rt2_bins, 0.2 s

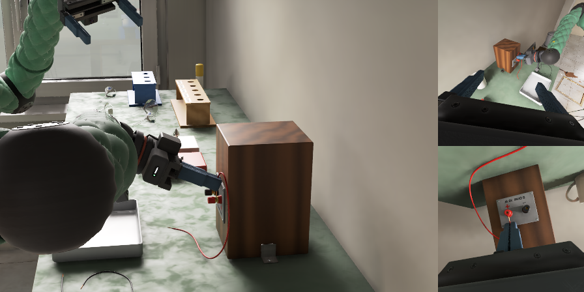R 717 -88 123, 91 -2 -41, 3 100 0, 1. L 565 236 336, 50 -74 -46, -86 -46 -21, 110. Base. Camera 548 -1154 537, 16 94 -31, 99 -16 0

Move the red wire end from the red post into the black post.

0 128 130 131 128 128 128 255 128 128 128 128 128 128 0 128 128 128
